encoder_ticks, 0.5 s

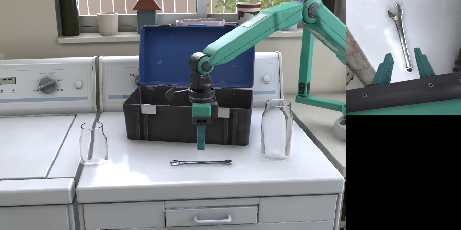R joints 25 47 68 64 25, 537 -246 68, 1 0 -100, -76 -65 0, 42. Camera 1419 468 551, -69 -64 -33, -67 74 -2
2328,2586,2825,2774,2333,42

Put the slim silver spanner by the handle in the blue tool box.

2330,2631,2848,2707,2343,42
